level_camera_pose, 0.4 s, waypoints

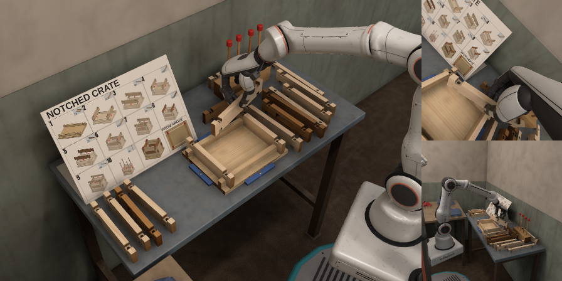R 86 984 1123, 6 100 -3, -81 7 59, 10, tips 21 52 176, 34 83 178, 9 83 178, -14 60 80, -31 59 72. Base. Camera 1925, 0 72 69, 100 0 0
R522746531506600497419507559010t500500500i500500500m500500500r500500500l500500500 B500500500

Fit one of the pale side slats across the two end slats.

R508749522505600497433505574000t503525490i498487495m499486494l501499501
